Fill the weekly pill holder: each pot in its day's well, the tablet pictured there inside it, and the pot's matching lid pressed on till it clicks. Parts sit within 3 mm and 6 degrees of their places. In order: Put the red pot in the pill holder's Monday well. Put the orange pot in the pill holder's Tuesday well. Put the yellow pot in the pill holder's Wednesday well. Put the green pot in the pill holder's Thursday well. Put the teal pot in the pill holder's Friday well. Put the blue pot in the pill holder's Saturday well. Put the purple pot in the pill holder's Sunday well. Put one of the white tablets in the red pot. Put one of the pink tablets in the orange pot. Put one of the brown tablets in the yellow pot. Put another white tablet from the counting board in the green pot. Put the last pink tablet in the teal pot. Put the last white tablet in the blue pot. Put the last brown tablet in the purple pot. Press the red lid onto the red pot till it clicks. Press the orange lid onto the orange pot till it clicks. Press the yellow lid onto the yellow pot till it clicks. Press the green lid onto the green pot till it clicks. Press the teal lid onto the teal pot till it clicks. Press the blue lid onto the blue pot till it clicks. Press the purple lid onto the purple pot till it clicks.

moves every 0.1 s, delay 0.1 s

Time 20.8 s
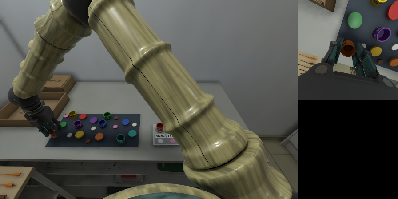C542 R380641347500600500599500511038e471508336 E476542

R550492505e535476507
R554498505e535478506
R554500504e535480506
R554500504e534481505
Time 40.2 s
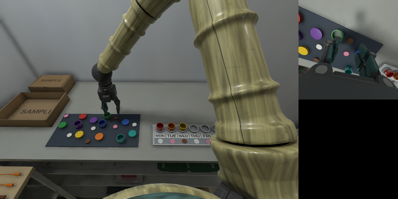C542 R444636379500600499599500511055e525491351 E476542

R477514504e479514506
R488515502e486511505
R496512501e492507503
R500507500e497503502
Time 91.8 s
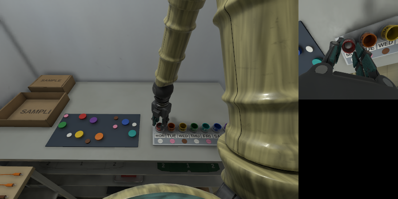C542 R512644361500600500581500442037e527470329 E476542

R500490499
R500493499
R500496500
hold
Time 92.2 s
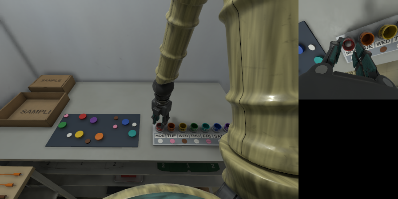C542 R513640361500600500581500442037e528468326 E476542

hold
hold
R497502507
R495504513
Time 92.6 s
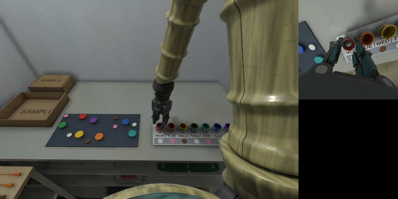C542 R512640361500600500581500442037e528468325 E476542

R495508517
R495511516
R496515510
R498517503
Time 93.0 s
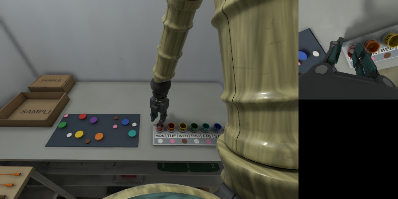C542 R510644368500600500581500442037e526472330 E476542

R499514500
R500509500
hold
hold
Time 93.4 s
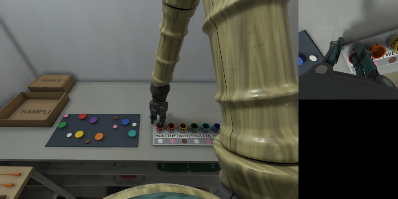C542 R510649369500600500581500442037e524476336 E476542

R501500499
R501500498
R501500499
hold
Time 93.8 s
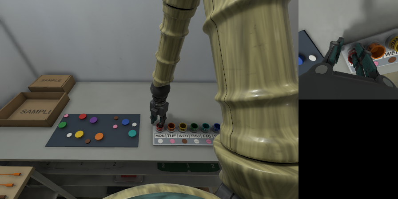C542 R510649368500600500581500442037e524476336 E476542

hold
R500492500
R498483499
R492479498
R484480498
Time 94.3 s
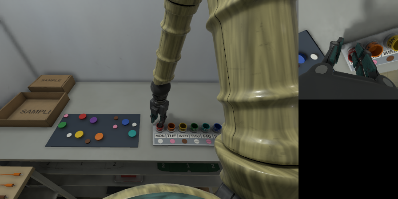C542 R510646368500600500581500442037e525474333 E476542

R470486499
R458492499e477499489
R451497497e473503492
R450499497e470504492
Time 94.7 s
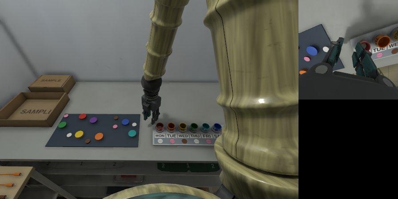C542 R498640367500600500581500442037e519470326 E476542

R451500497e469505492
R450500498e470506493
R450501497
R451503497
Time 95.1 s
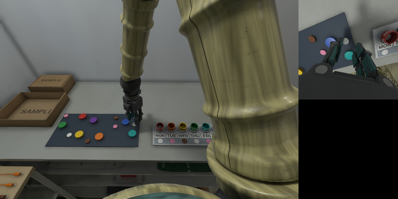C542 R476639366501600500581500442037e504473322 E476542

R455505497
R460508498
R469512498
R478513499
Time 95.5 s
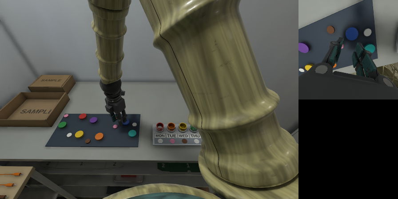C542 R456642365501600500581499442037e491478319 E476542

R489512500
R496509500
R499505500
hold
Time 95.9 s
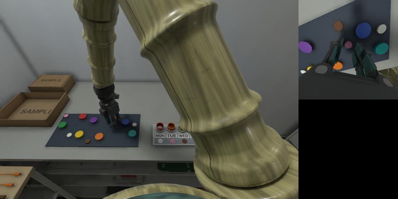C542 R450647364500600500581500442037e486482320 E476542

hold
hold
R500507499
R500514499
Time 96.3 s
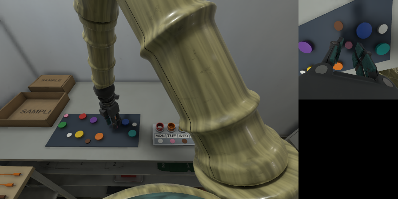C542 R450647364500600500581500442037e485482321 E476542

R500515499
R500511500
hold
hold
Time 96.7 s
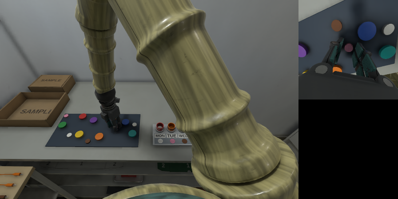C542 R450653364500600500581500442037e483486324 E476542

R500500500501500500481
hold
hold
hold
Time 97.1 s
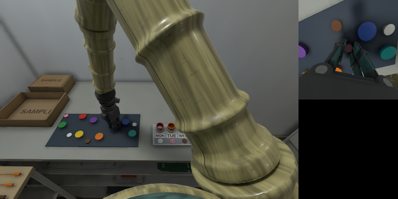C542 R450653364500600500581500442022e482486324 E476542

R500498499
R501490499500500500495
R503480500
R511471499
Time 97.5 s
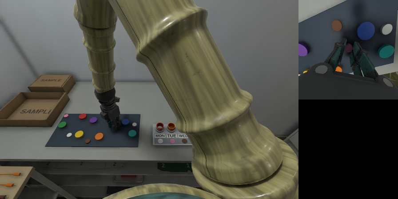C542 R450650364500600501581500442022e483485322 E476542

R522468499
R537478498e535478498
R548491497e537484506
R553498498499500500500e534489508
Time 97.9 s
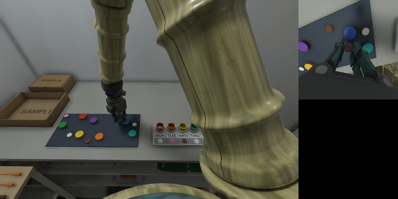C542 R463640364499600501581501442022e494475319 E476542

R554499498e532491507
R553500497
R553501497
R553500497
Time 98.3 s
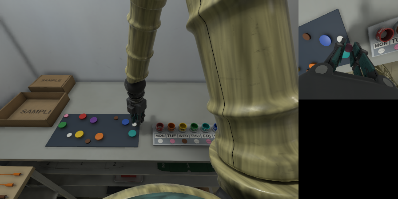C542 R486640363499600500581501442022e510471322 E476542

R553500497
R553500497
R552500498
R548500498
